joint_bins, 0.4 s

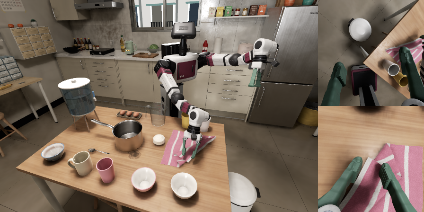R joints 54 13 41 -10 -80 -120, 631 -353 48, 27 -39 -88, -81 -58 0, 34. L joints 92 22 33 -147 109 -152, 616 95 342, 23 -24 -94, 22 -93 29, 100. Torso joints 668. Camera 1087 -750 687, -77 39 -50, 47 88 -3

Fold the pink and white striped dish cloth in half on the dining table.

126 121 112 115 151 137 87 128 128 128 128 128 128 255 128
